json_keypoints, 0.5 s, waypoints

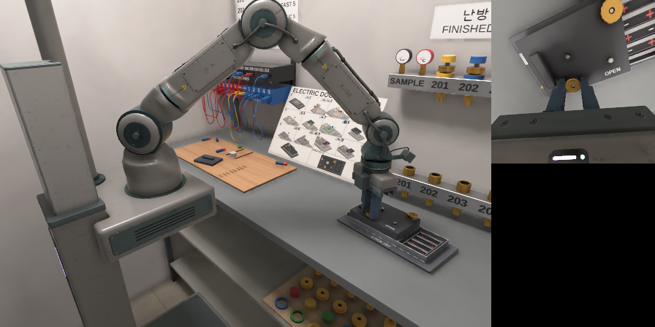R 453 -418 64, 1 0 -100, -39 -92 0, 22. Base. Camera -220 -750 511, 57 72 -40, 77 -64 -5
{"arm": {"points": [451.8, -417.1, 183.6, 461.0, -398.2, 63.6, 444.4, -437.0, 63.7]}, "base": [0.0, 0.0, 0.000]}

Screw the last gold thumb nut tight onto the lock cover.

{"arm": {"points": [453.2, -416.9, 180.9, 469.5, -416.7, 61.0, 437.2, -417.5, 60.9]}, "base": [-0.1, 0.0, -0.001]}
